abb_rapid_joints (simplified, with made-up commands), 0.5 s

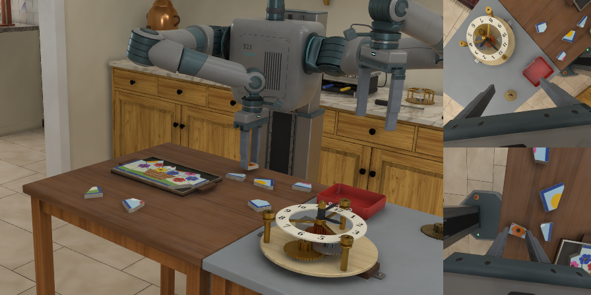R joints 94 -1 -104 125 -95 76 41, 334 86 31, 0 0 -100, 100 -7 0, 47. L joints 117 70 -96 95 -79 109 -16, 529 524 282, 0 0 -100, -67 -74 0, 125. Torso joints 657. Base. Camera 1874 923 607, -82 -50 -29, -53 85 4
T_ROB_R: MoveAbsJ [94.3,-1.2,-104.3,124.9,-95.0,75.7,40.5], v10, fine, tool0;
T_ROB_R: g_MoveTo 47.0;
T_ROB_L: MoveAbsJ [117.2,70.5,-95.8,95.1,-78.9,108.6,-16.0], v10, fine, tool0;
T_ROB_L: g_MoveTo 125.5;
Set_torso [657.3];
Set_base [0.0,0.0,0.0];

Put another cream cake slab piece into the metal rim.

T_ROB_R: MoveAbsJ [96.3,10.0,-103.0,124.3,-91.6,76.5,50.0], v150, fine, tool0;
T_ROB_R: g_MoveTo 42.4;
T_ROB_L: MoveAbsJ [117.3,70.4,-95.8,95.1,-78.8,108.7,-15.9], v10, fine, tool0;
Set_base [-0.1,0.0,0.0];
